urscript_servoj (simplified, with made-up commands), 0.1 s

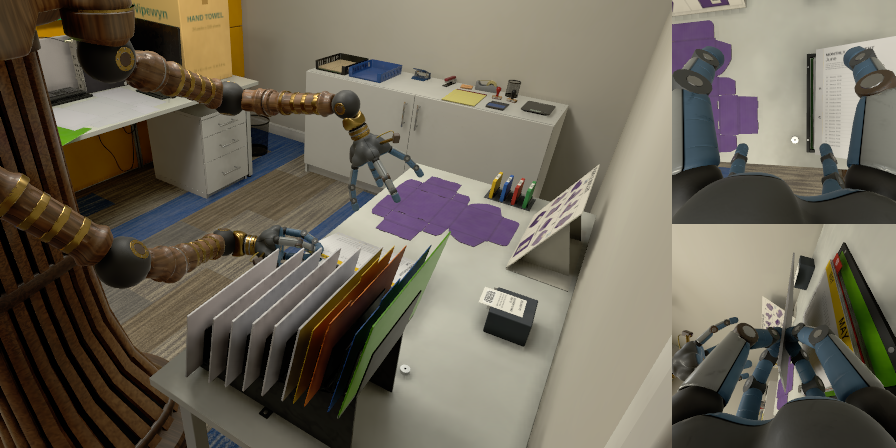R joints -29 42 -88 58 -49 -85 -35, 593 377 112, 98 20 3, -8 53 -84, 3, tips 0 -11 177, 12 1 178, 2 11 178, -11 -1 177. L joints 85 63 -82 99 59 -69 132, 721 610 237, 53 0 -85, 44 -86 28, 195, tips 0 110 179, 110 0 179, 0 -110 179, -110 0 179. Torso joints 400. Base. Camera 988 -654 896, -27 81 -53, 93 35 6
right: servoj([-0.5118, 0.7274, -1.5279, 1.0196, -0.8480, -1.4842, -0.6175])
right: rq_move(251)
right: set_thumb([0.000, -0.011, 0.177])
right: set_index([0.012, 0.001, 0.178])
right: set_middle([0.002, 0.011, 0.178])
right: set_ring([-0.011, -0.001, 0.177])
left: servoj([1.4820, 1.1061, -1.4394, 1.7279, 1.0228, -1.1994, 2.2956])
left: rq_move(0)
left: set_thumb([0.000, 0.110, 0.179])
left: set_index([0.110, 0.000, 0.179])
left: set_middle([0.000, -0.110, 0.179])
left: set_ring([-0.110, 0.000, 0.179])
set_torso([0.400])
set_base([0.000, 0.000, 0.0000])

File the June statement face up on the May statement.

right: servoj([-0.5150, 0.7243, -1.5287, 1.0096, -0.8521, -1.4814, -0.6069])
right: rq_move(255)
right: set_thumb([0.001, 0.014, 0.159])
right: set_index([-0.021, -0.006, 0.153])
right: set_middle([-0.005, -0.023, 0.152])
right: set_ring([0.014, 0.009, 0.159])
set_base([0.000, 0.000, 0.0004])
